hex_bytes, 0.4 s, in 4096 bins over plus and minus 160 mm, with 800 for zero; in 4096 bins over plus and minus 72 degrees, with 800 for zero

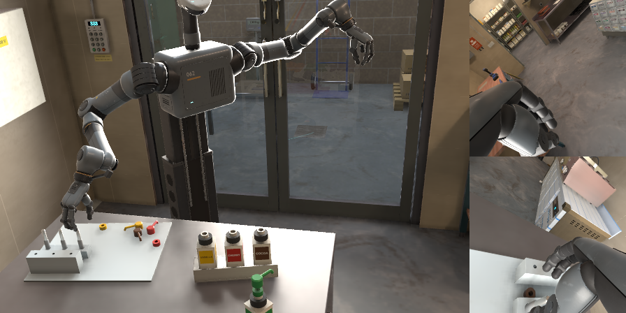R -588 879 1396, 1 100 0, -55 0 -83, 54, tips 17 11 123, 27 82 125, 6 82 125, -13 40 67. L 463 526 1893, 0 100 0, -87 0 49, 5, tips 17 -36 124, 24 -57 125, 6 -57 125, -13 -40 67. Base. Camera 1906, -3 43 90, 100 7 0

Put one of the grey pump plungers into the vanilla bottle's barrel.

71A8528398068078146DE800800800800800800800800800800800800800800800800800800F2F800800800800800800800800800800800800800800800
